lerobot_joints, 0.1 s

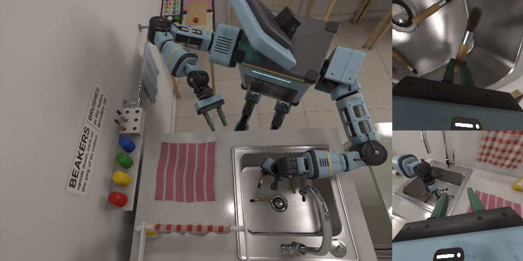R joints -22 122 56 134 70 -22 35, 465 -108 1178, 57 69 -44, 81 -55 18, 45. L joints 90 43 -79 105 83 -76 53, 467 138 881, -3 -30 -95, -12 -95 30, 15. Torso joints 446. Base. Camera 837 79 1975, -35 -29 -89, -46 88 -11
{"right_j1.pos": -21.8, "right_j2.pos": 122.0, "right_j3.pos": 56.1, "right_j4.pos": 133.7, "right_j5.pos": 70.0, "right_j6.pos": -21.9, "right_j7.pos": 34.9, "right_grip.pos": 41, "left_j1.pos": 89.5, "left_j2.pos": 42.5, "left_j3.pos": -78.5, "left_j4.pos": 105.2, "left_j5.pos": 83.4, "left_j6.pos": -75.9, "left_j7.pos": 52.7, "left_grip.pos": 14, "t1.pos": 445.7, "forward.pos": 0.0, "left.pos": 0.0, "turn_left.pos": 0.0}

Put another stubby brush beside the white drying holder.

{"right_j1.pos": -21.8, "right_j2.pos": 122.0, "right_j3.pos": 56.1, "right_j4.pos": 133.6, "right_j5.pos": 70.1, "right_j6.pos": -21.9, "right_j7.pos": 34.8, "right_grip.pos": 41, "left_j1.pos": 90.2, "left_j2.pos": 43.5, "left_j3.pos": -76.6, "left_j4.pos": 106.3, "left_j5.pos": 84.8, "left_j6.pos": -74.6, "left_j7.pos": 45.2, "left_grip.pos": 9, "t1.pos": 445.7, "forward.pos": 0.0, "left.pos": 0.0, "turn_left.pos": 0.0}
